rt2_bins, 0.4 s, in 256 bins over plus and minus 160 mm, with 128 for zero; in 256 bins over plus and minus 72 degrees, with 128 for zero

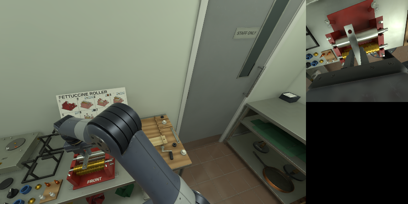R 419 398 175, 1 -1 -100, 1 -100 1, 19. Base. Camera 25 133 749, 78 -20 -59, -25 -97 0

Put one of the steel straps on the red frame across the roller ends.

0 123 186 123 129 129 128 231 128 128 128
